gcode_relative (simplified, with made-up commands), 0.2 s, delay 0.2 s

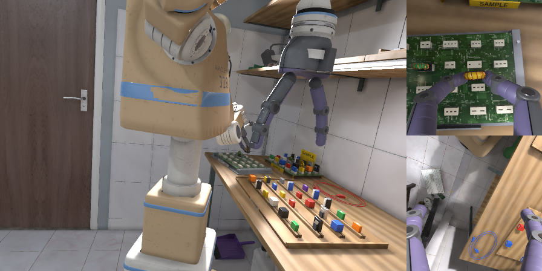R 241 -342 1139, 0 0 -100, 76 64 0, 126, tips 0 -74 146, 0 74 147. L 209 583 896, 43 28 -86, 54 -84 0, 17, tips 0 18 145, 0 -16 145. Base. Camera 158 -745 1204, -14 97 -19, 98 16 11

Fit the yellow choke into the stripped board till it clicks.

T2 G91 G1 X11.1 Y7.6 Z-10.4 A-0.5 B0.9 C0.0 S2.0
